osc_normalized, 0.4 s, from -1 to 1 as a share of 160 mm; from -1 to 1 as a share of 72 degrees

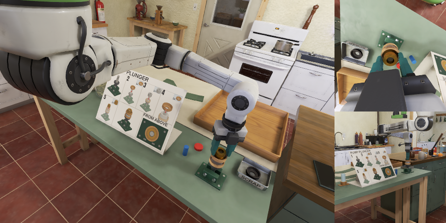R 651 -311 149, 0 0 -100, -44 90 0, 45. Base. Camera 157 -295 609, 75 32 -58, 46 -88 11

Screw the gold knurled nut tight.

[0.002, -0.001, 0.001, -0.003, 0.004, 0.661, 0.03, 0.000, 0.000, 0.000]
